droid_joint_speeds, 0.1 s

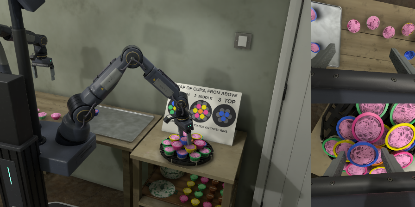R joints 45 29 -27 88 14 38 -30, 280 -657 851, 12 -13 -98, 72 69 0, 70. L joints -4 11 0 102 -21 70 12, 410 251 1031, 0 0 -100, 0 100 0, 110. Torso joints 495. Base. Camera -1058 -902 1644, 87 27 -41, 30 -95 2

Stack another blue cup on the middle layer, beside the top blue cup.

[-0.13, -0.19, -0.09, 0.01, -0.13, 0.19, 0.11, 0.29, 0.00, 0.00, 0.00, 0.00, 0.00, 0.00, 0.00, 0.00, 0.000, 0.000, 0.000, 0.00]
